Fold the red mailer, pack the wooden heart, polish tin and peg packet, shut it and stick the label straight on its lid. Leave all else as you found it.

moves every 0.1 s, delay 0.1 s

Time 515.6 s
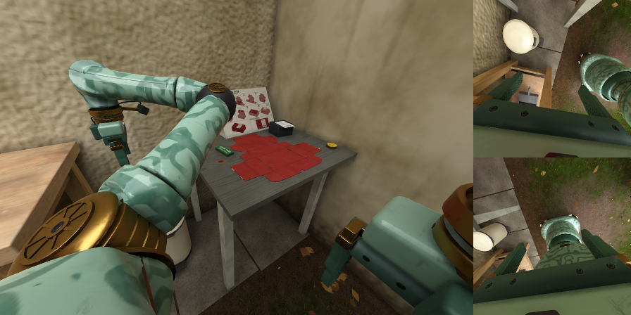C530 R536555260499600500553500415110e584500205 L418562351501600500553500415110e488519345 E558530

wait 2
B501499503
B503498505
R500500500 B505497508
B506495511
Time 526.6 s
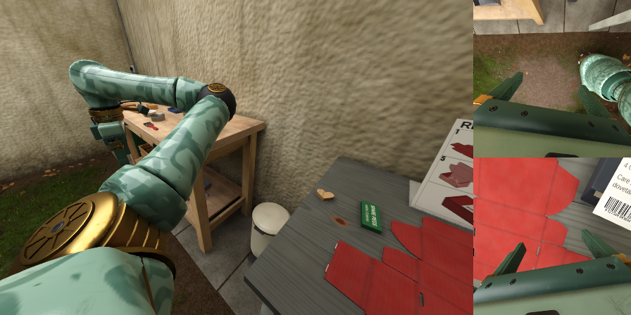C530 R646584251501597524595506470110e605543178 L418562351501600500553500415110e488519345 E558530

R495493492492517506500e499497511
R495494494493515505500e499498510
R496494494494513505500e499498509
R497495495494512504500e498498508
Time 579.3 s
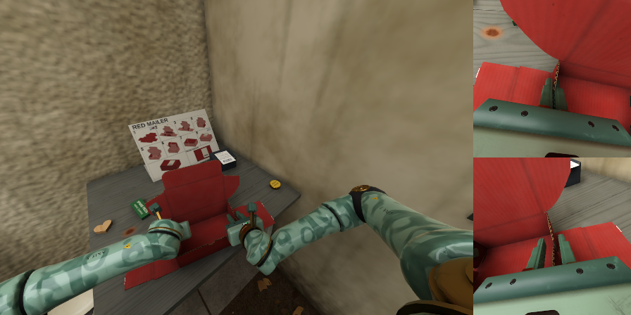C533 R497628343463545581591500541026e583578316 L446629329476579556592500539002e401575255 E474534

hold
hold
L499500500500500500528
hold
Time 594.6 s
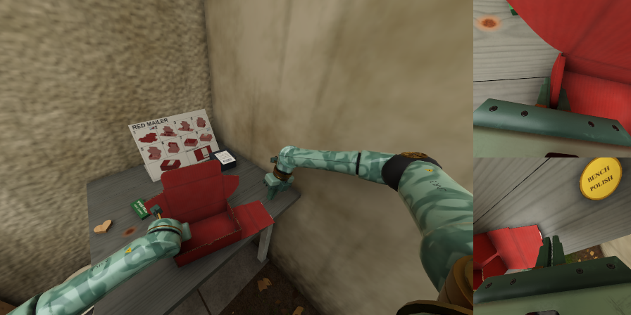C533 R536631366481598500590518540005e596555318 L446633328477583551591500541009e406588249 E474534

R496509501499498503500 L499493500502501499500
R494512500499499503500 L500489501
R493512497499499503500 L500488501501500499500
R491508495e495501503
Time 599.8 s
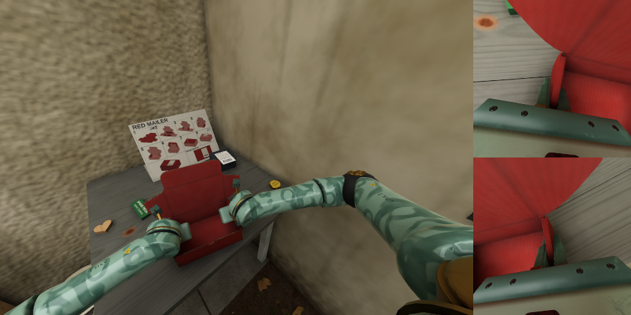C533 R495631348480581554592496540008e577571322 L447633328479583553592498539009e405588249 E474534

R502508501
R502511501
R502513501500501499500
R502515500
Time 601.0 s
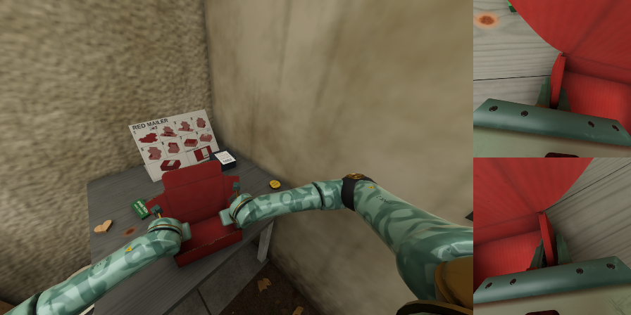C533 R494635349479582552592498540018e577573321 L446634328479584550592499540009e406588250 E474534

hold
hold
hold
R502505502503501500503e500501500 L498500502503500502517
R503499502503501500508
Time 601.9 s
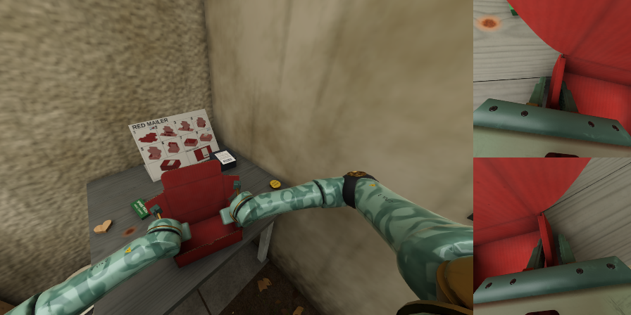C533 R495633348480583553592498539026e577571322 L446633328477583551591500540026e405588249 E474534

R503469495491498498500 L502466496492500496500
R505468492491499497507 L502464494492499496509
R505468489492500497500 L504463491492499497500
R505470489494500497500 L505466489493500498500
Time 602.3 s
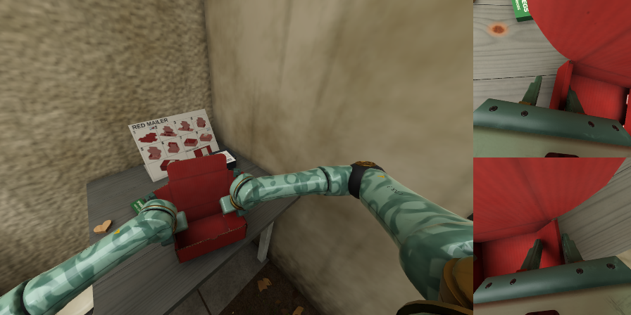C533 R496621346481588543591500541040e579564324 L446621326481588543591499541040e404583252 E474534

R504481492496500498500 L504478492
L501492496498500499500
hold
hold
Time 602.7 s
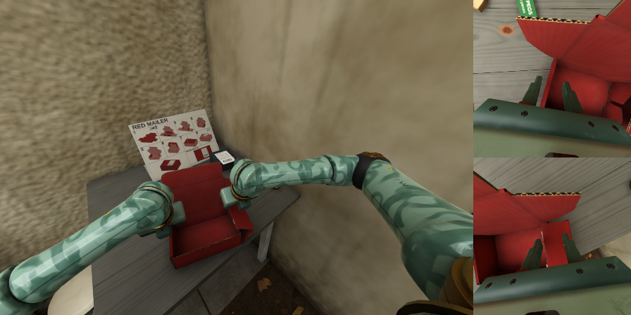C533 R498613343483591537591500541040e580559325 L448612323484591537591500541040e404578255 E474534

R500499499 L500499500
hold
hold
hold
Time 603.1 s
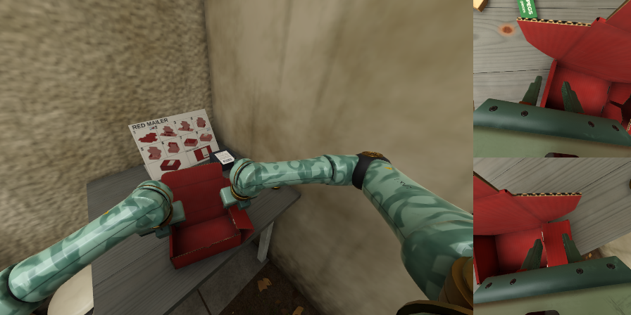C533 R497613343483591537591500541040e580559325 L448612323484592537591500541040e404578255 E474534

R504497503499499503532 L497514504503502501493
R508496506498498506535 L494528508505505502488
R514500509496497510500 L494534508507505503500
R517506511496496513500 L496532506509503503496
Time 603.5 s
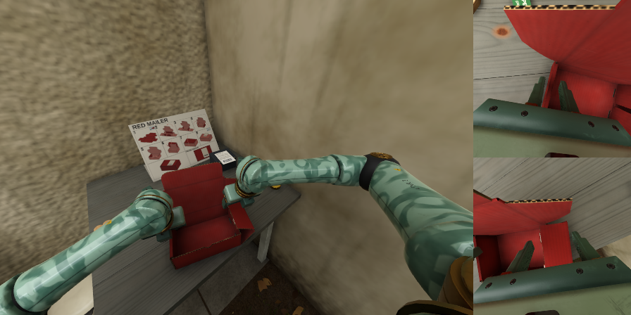C533 R500612345477591535590506542075e583559323 L446619325484590541593500537028e404581253 E474534

R519509512495495514500 L498531504510502504500e499515487
R519509512495495514505 L498528503509501504500
R518508513496495514500 L499517501506500502500
R517508512496496513500 L500507500503500500476
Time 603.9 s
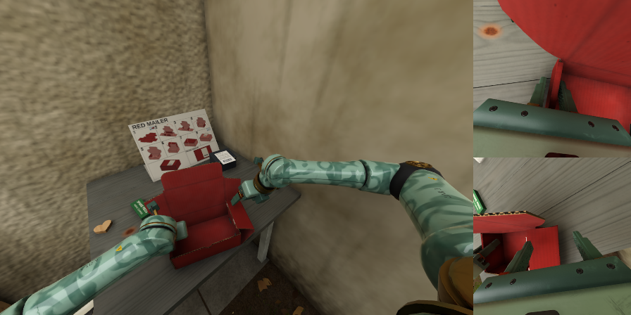C533 R507616350458587526584527547080e598559315 L445631327480583552594500535024e404588248 E474534

R512504508498498509500 L501500499501500500500
hold
L500500500
R497501499500499501505
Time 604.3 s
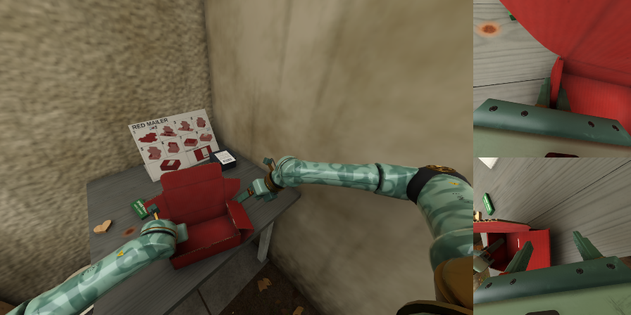C533 R511617353448582522579537548080e605559310 L445631327480582553594500535009e404589247 E474534

R484506496499495509500
R470509493499491517500
R466507491502492518500e492514502
R469503491505494514491
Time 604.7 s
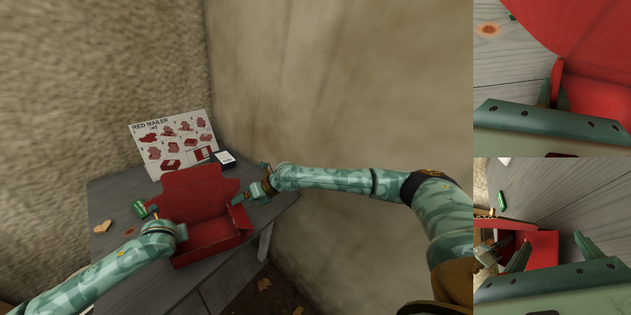C533 R503620351434574517569549554085e603562311 L445631327480582553594500535009e404589247 E474534

R472500489507498507500
R473500487508502500489
R478503487507506493500
R486505490506510488494
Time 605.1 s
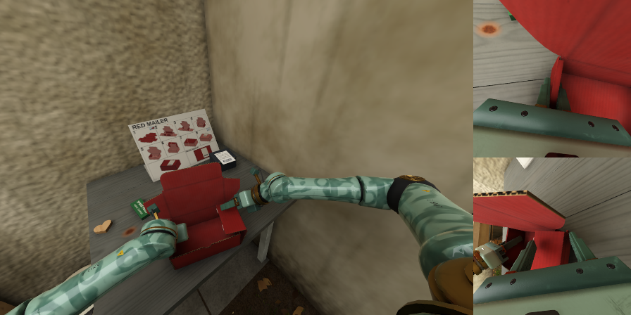C533 R491621347430567523565547560066e599567312 L445631327480582553594500535009e404589247 E474534

R494507494506512485500
R499509496506513484493
R502510497506513484500
R504510498505511486493
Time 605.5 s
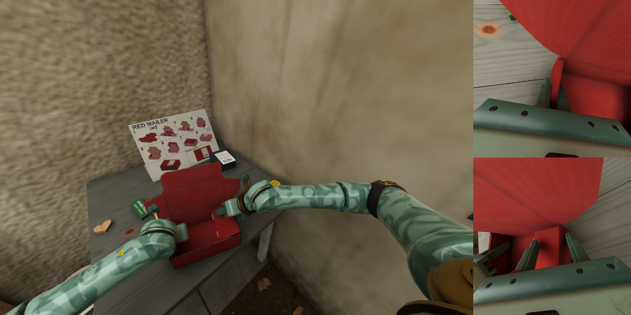C533 R489624344451577540582526551053e590574315 L445631327480582553594500535009e404589247 E474534

R505510499505510487500
R506511500504509488492
R506512500504509489500
R506512500503507491495
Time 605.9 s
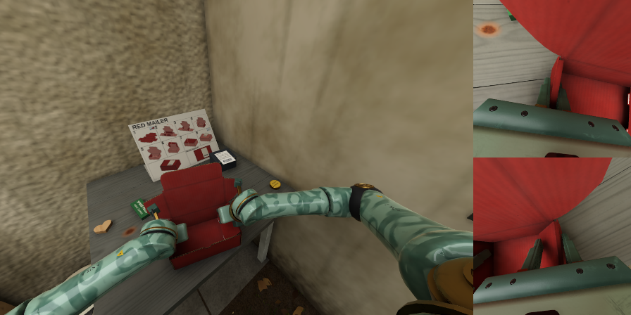C533 R491628344471581551591508540038e581578317 L445631327480582553594500535009e404589247 E474534

R505511500502505493500
R504510501501504495493
R503507500501502497500
R504502501501501499474
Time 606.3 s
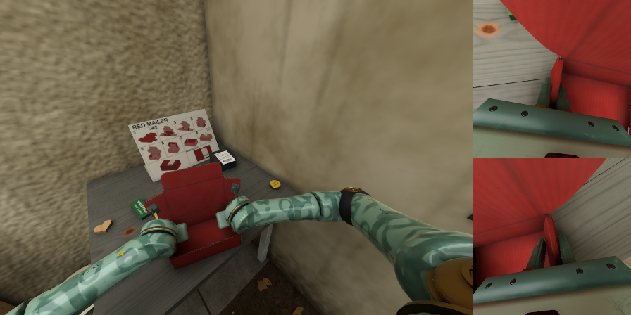C533 R493633344482582555594498533027e576581317 L445631327480582553594500535009e404589247 E474534

R503499501
R502497501
R502496501500501499500
R503495501
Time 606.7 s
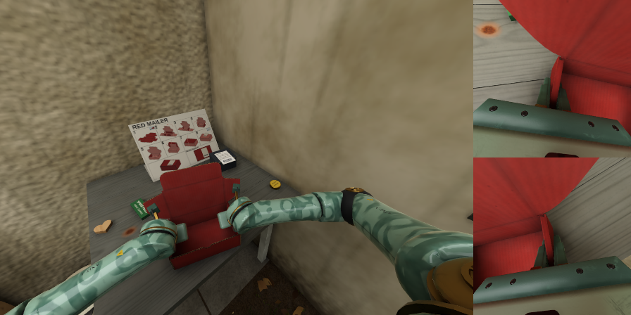C533 R494633344482582555594498534009e577581317 L445631327481582554594499535009e404589247 E474534

R503496501
R502496501
hold
hold
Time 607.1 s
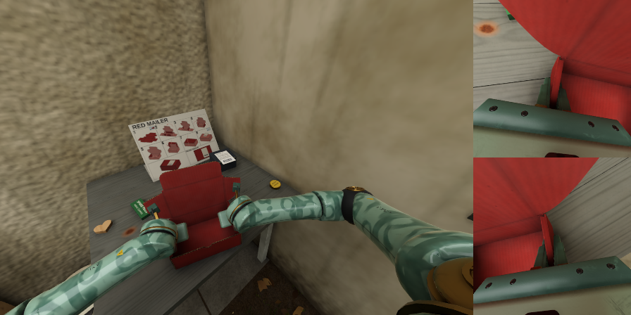C533 R495632345483582555594496534008e577581317 L446631328482582554594498535009e404589247 E474534

hold
R500500501500501501509
R499503501
R499507501500500501500
R500510501
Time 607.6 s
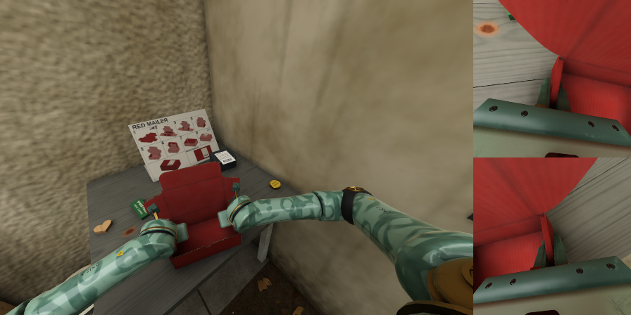C533 R494632345482582555594497534009e577581317 L445631328481582554594499535009e404589247 E474534

R501511500e498501500
R501513500
R501514500
R501514500
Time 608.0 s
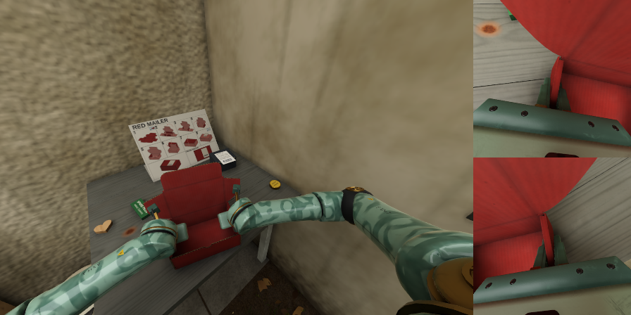C533 R494634345481581555594498535010e577581317 L445631328480582553593499536009e404589247 E474534

R501513501
hold
hold
R501511501
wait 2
R501514501501501500510
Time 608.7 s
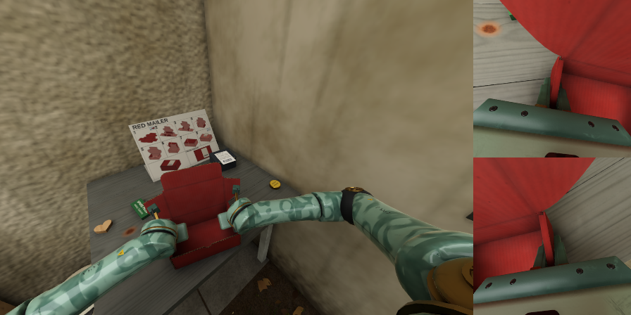C533 R494635345481582554594498535010e576581317 L445631328480582553593499536009e404589247 E474534

R501517501501501499508
hold
R500515501502501500500
R500515502
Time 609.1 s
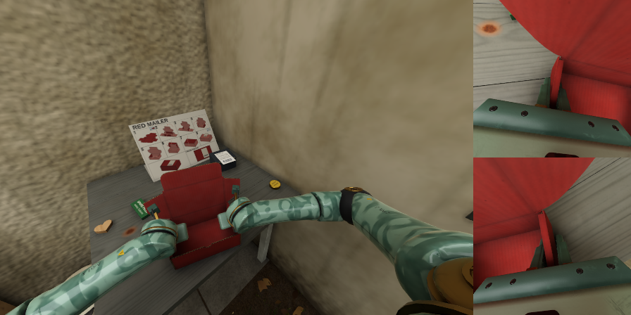C533 R494636345482583553594498535018e576581318 L445631328480582553593499536009e404589248 E474534

hold
hold
hold
R500506503504501501503 L500500501500501500517
R501497503504501501508
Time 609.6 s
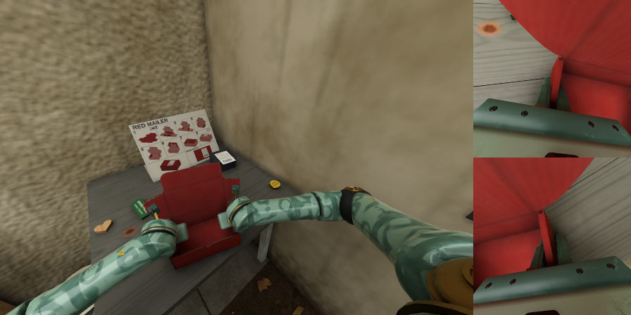C533 R494636345482584552594498535018e576581318 L445631328480582553593500536009e404589248 E474534

R500491503
R500486501503501501500 L500497500
R500480498498500500500 L501487497496500499500
R502475496493499499507 L501476496493499497506
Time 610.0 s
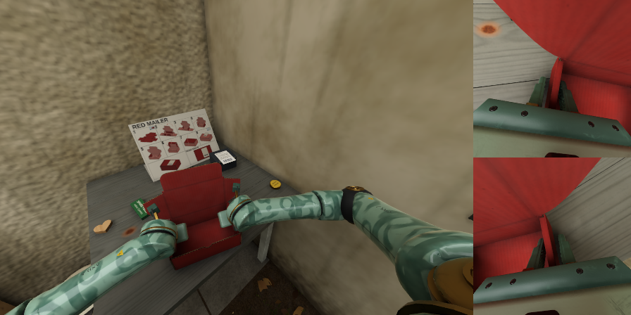C533 R494632345482583553594498534026e577580317 L445631327480582553594500535026e404589247 E474534

R502471494491498498500 L502469495491499496500
R503469491491499498508 L503467492491500497508
R504468489492499498500 L504466490492500497500
R505472488494500497500 L504470489493500498500
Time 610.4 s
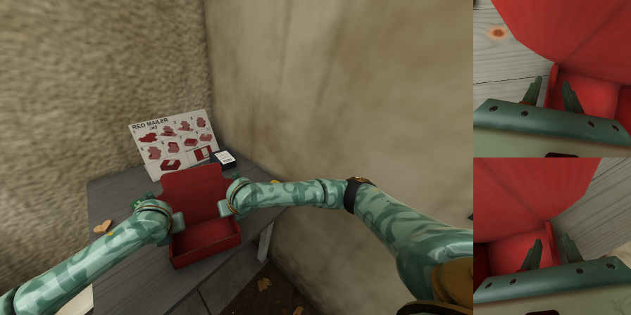C533 R495621343483588544593500536041e577574320 L446620325484588544593499536040e403584251 E474534

R503482492496500498500 L503481492
L501493497
hold
hold
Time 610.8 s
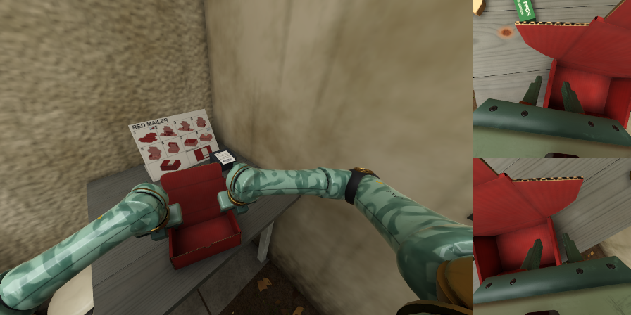C533 R496613340485591538593500536041e577569322 L447611322485591539593500536040e402579253 E474534

hold
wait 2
R515496510 L482498495
R531491522 L464495490
R541488529 L452493488500499499500
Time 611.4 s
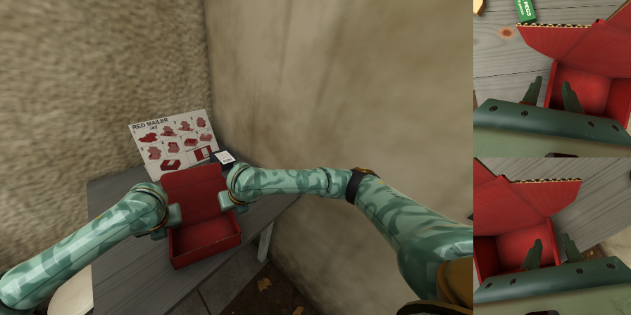C533 R498613341485591538593500536041e579569322 L444611321485591538593500536040e401579252 E474534

R545488532 L448493487
R547488534 L445494486499500500500
R545488536 L444494486
R538490540501500499500 L445493487
